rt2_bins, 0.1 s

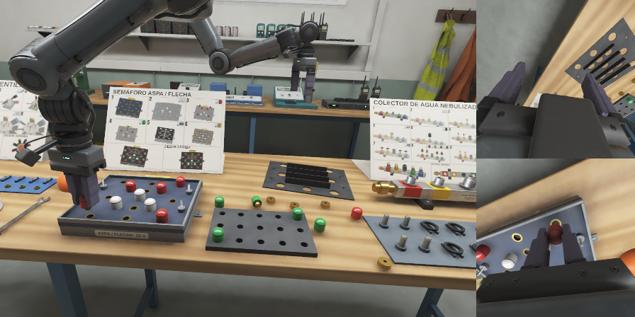R -263 -405 84, 0 0 -100, -86 51 0, 24. L 461 -51 271, 0 0 -100, 0 -100 0, 94. Base. Camera -104 -979 399, 30 88 -38, 95 -30 4

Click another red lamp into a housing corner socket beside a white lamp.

0 128 128 124 128 128 128 252 128 128 128 128 128 128 0 128 128 128
